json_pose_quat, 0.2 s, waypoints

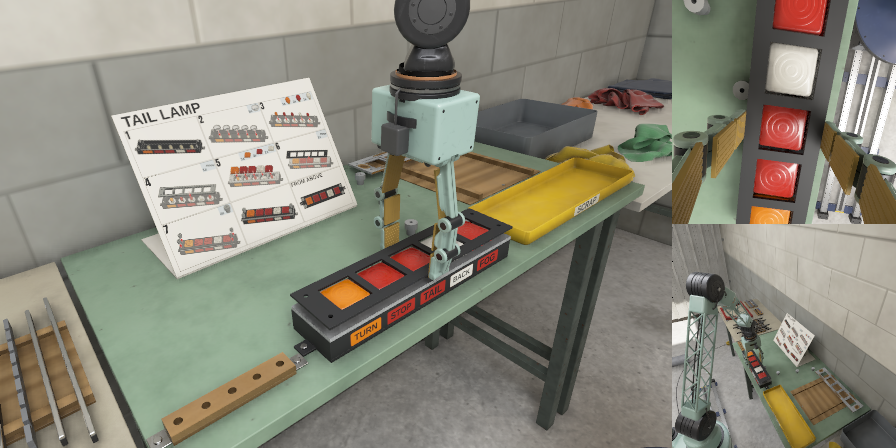R 623 2 76, 3 -2 -100, -75 66 -4, 91. Base. Camera 606 619 444, 19 -86 -46, -98 -19 -5
{"arm": {"position": [0.623, 0.002, 0.076], "rotation": [0.010, -0.415, 0.910, -0.017], "gripper": 0.091}, "base": [0.000, 0.000, 0.000]}

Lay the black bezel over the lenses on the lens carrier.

{"arm": {"position": [0.621, 0.000, 0.075], "rotation": [0.010, -0.415, 0.910, -0.019], "gripper": 0.083}}
